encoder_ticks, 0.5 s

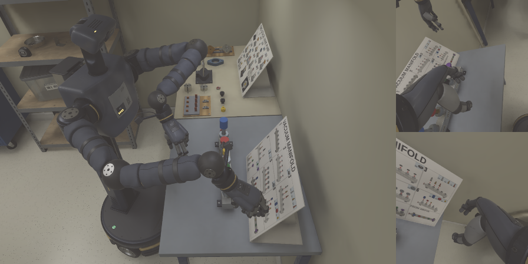R joints 89 32 -64 49 64 -72 13, 756 -310 263, 0 0 -100, 100 3 0, 58, tips 15 11 124, 24 83 125, 6 84 125, -10 40 66, -21 39 60. L joints 107 8 -98 114 66 -71 84, 419 -114 204, 0 0 -100, -87 49 0, 57, tips 16 -10 124, 24 -82 125, 6 -83 125, -10 -40 66, -21 -39 60. Torso joints 713. Base. Camera 833 -791 1062, -30 65 -69, 93 35 -7
3058,2410,1323,2610,2777,1228,2191,58,15,11,124,24,83,125,6,84,125,-10,40,66,-21,39,60,3261,2141,938,3342,2797,1236,2998,57,16,-10,124,24,-82,125,6,-83,125,-10,-40,66,-21,-39,60,713,0,0,2048

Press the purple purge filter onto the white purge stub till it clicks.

done
